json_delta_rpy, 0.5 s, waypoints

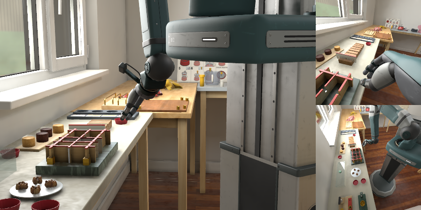R 84 -452 124, 44 -38 -82, -61 -79 3, 12, tips 15 33 124, 21 60 126, 4 60 125. Base. Camera 575 719 356, -45 -88 -16, -89 46 -1

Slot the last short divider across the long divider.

{"arm": {"position": {"x": 32.8, "y": -174.0, "z": -12.8}, "rotation": {"roll": -1.3, "pitch": 0.5, "yaw": 3.5}, "thumb": {"thumb_x": 0.1, "thumb_y": -0.2, "thumb_z": 0.0}, "index": {"index_x": 0.0, "index_y": 0.1, "index_z": 0.0}, "middle": {"middle_x": 0.0, "middle_y": -0.7, "middle_z": 0.0}}, "base": {"forward": 0.3, "left": 0.0, "turn_left": 0.0}}
